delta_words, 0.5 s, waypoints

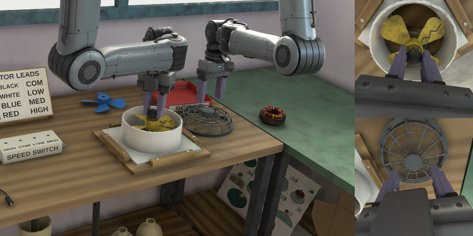R 167 595 1443, 0 100 0, 83 0 56, 62. L -5 587 1270, 0 100 0, 94 0 -34, 30. Base. Camera 696, 5 43 90, 99 -11 0

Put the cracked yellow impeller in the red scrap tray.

R left 30 up 27 near 30 ccw 9 close 6 L left 4 up 32 near 3 ccw 3 close 29 B500500500
